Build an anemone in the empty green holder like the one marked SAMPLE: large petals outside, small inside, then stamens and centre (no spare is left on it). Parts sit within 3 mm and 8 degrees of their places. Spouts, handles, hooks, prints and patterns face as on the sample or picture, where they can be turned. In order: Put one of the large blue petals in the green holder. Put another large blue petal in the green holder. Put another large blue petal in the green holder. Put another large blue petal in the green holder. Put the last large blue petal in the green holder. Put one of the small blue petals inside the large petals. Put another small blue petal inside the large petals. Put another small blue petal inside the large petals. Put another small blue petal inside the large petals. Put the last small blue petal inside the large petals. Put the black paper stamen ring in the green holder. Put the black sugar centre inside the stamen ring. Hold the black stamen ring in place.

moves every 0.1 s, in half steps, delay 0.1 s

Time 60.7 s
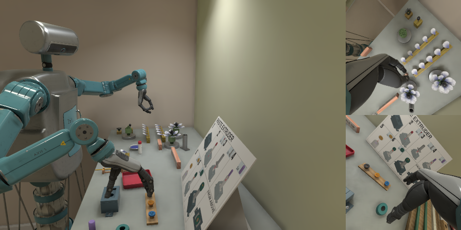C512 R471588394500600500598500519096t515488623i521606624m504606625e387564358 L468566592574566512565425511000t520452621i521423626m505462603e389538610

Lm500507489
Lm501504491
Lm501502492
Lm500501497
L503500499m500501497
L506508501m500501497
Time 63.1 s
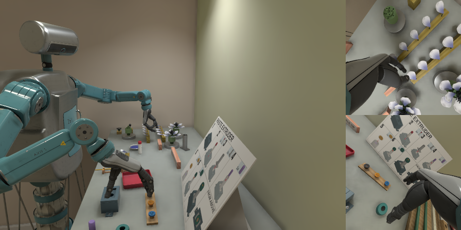C512 R471588394500600500598500519096t515488623i521606624m504606625e387564358 L474596592575566509565425509000t520452621i521423626m505468584e389549607

L500518500499502502500m501500498
L500524500m500500498
L504528502m500500498
L508528502m500500498
L515522501m500500498
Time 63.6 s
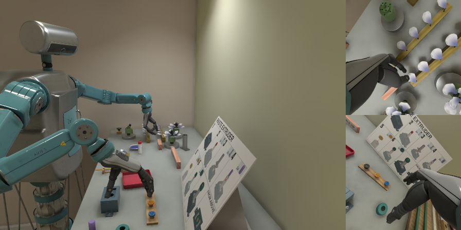C512 R471588394500600500598500519096t515488623i521606624m504606625e387564358 L475602592574566508566425509000t520452621i521423626m505468583e389551607

L523516503m500500498
L526508502m500500498
L521504502m500500498
L514500503m500500498
L506500501m500500498
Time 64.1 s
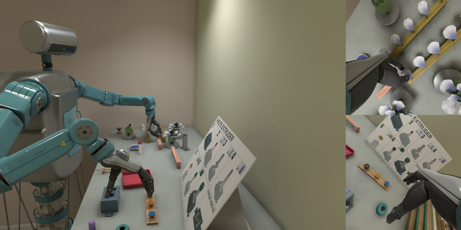C512 R471588394500600500598500519096t515488623i521606624m504606625e387564358 L480605592574566508566425509000t520452621i521423626m505467581e394553604

Lm500500498
Lm500499498
hold
Lt502490495i500505500m500499498
Lm500499498
Lt502491495i500505500
Li500505500
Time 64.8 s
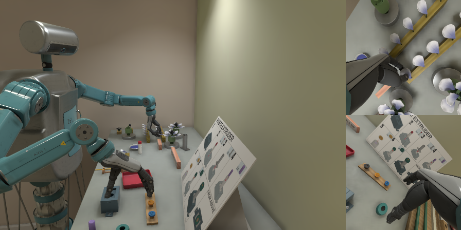C512 R471588394500600500598500519096t515488623i521606624m504606625e387564358 L481605592574566508566425509000t521445618i521427626m505466578e394553603

Lt500497498i500505500
hold
Li500504499
Lt499499499i499504499
Lt498499500
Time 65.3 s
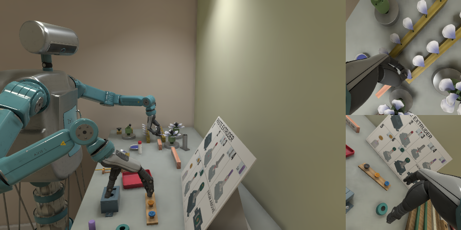C512 R471588394500600500598500519096t515488623i521606624m504606625e387564358 L481605592574566508566425509000t522442616i521431626m505465577e394553603

Lt499498500i499504499
Lt500496499
hold
hold
L500496500
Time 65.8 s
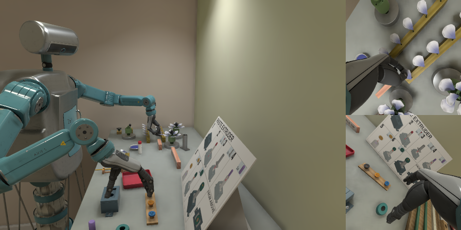C512 R471588394500600500598500519096t515488623i521606624m504606625e387564358 L481605592574566508566425509000t521442617i520432625m505465577e394553603

L500488500
L502476501
L502466501
L500462500
L500464500
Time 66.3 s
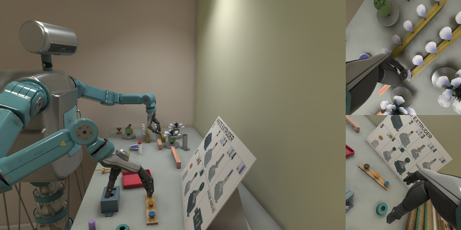C512 R471588394500600500598500519096t515488623i521606624m504606625e387564358 L481601592574566508566425509000t521442617i520432626m505465577e395552604

L500480500
L500494500
hold
hold
L493488501500490500500
L483474503500478500500
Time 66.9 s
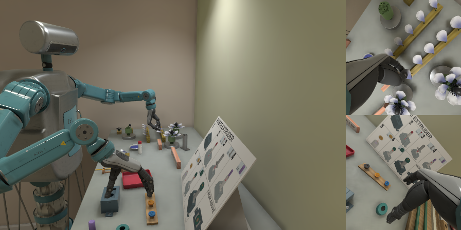C512 R471588394500600500598500519096t515488623i521606624m504606625e387564358 L481596592574566508566425509000t521442617i520432626m505465577e395550604

L467456504500460500500
L451448505500442500500
L438458508502426501500
L433476509501416503500
L432490511499412502500
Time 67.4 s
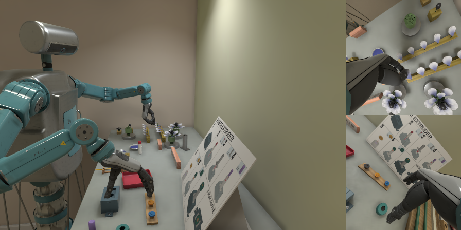C512 R471588394500600500598500519096t515488623i521606624m504606625e387564358 L470586595564566539556425535000t521442617i520432626m505465577e392547607

L432498511499410502500
L433500514499410502500e487488509
L434500517499410502500e485480513
L434500517499410502500e479474516
L435502519499410502500e475480514
